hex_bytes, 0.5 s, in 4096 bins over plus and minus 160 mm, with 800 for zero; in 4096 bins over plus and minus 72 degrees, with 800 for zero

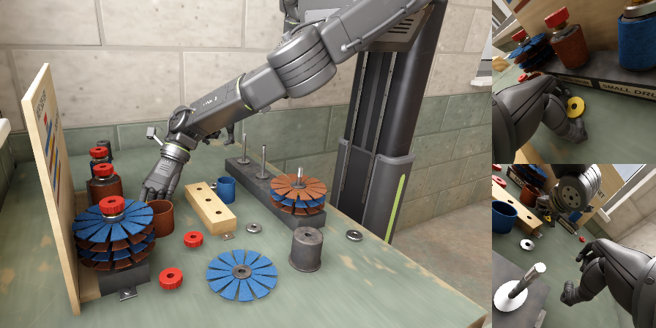R -71 286 797, -16 98 -8, -88 -18 -43, 26, tips 13 13 90, 13 66 91, 5 37 62, -8 34 55, -18 33 50. L -198 359 585, -26 97 5, 18 0 98, 29, tips 13 -11 91, 13 -69 92, 5 -36 62, -8 -34 55, -18 -33 50. Base. Camera 358, 1 39 92, 100 -4 0

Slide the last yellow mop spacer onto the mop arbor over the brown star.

800800800800800800AD6800800800800800800800800800800800800800800800800800800800800800BDC8177AB7FE80384E802800800800800800800800800800800800800
